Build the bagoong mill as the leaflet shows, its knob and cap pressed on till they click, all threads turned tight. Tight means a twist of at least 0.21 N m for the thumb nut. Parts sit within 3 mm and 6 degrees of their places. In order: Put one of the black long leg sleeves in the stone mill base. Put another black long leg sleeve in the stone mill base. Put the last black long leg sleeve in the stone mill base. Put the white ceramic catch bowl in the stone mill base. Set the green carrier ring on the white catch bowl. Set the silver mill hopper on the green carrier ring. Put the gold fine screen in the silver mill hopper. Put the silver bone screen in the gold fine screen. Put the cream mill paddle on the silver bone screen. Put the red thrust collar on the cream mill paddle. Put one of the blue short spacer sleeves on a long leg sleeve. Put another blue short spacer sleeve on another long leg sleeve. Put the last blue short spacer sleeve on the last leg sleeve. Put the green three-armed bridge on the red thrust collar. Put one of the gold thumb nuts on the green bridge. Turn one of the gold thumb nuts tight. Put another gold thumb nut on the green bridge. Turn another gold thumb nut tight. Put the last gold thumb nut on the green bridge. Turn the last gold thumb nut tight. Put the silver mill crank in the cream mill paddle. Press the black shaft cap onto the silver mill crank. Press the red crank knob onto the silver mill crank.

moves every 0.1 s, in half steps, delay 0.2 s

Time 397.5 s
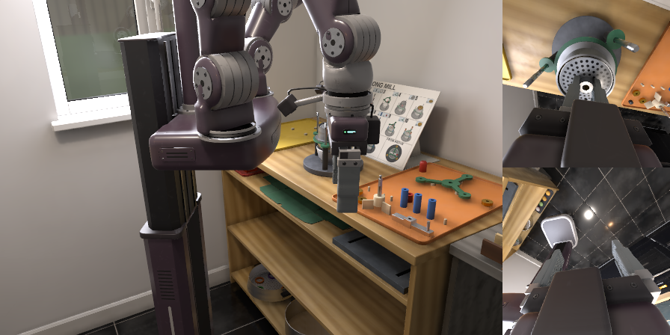C522 R533574397499600501488500401094e504464431 L568605610498600499553500415025e543489587

hold
L498498498
hold
hold
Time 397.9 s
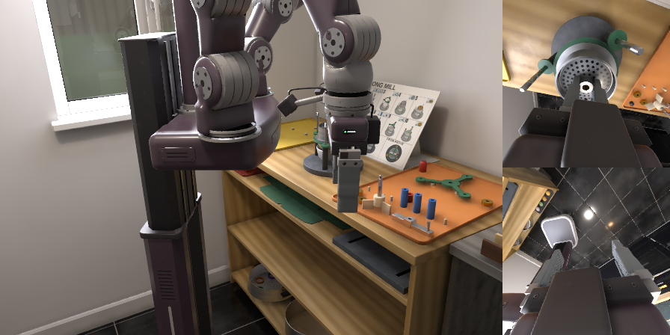C522 R533574397499600500488500401094e504464431 L568607610498600499553500415025e544490587

hold
L498504500
L498512500
L498514498
L498514498
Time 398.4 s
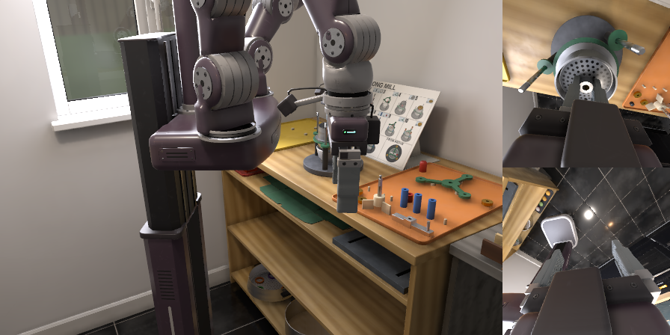C522 R533574397499600501488500401094e504464431 L568609610498600499553500415025e544491588

L498512500
L496510501
L496506499
hold
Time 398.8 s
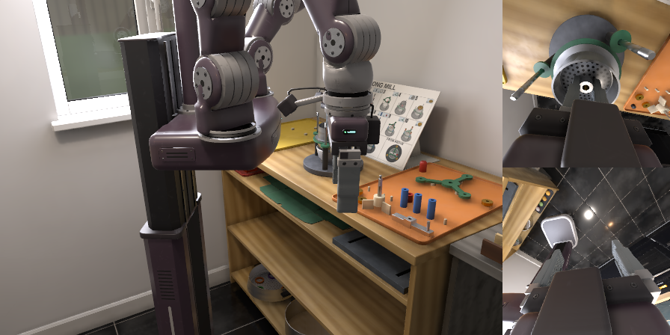C522 R533574397499600501488500401094e504464431 L568612610498600499553500415025e545494589

hold
hold
L498514500
L498530500
L498530498
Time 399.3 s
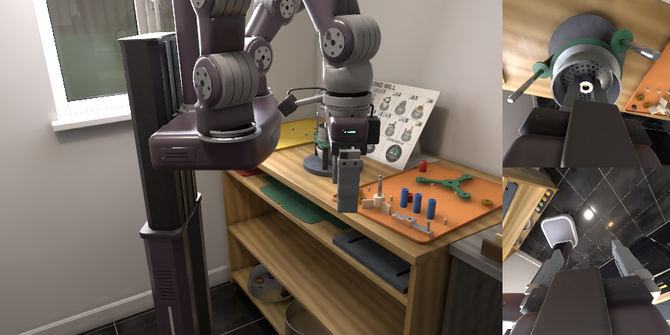C522 R533574397499600501488500401094e504464431 L568613610498600499553500415025e546495589

L498520498
L498508498
hold
hold
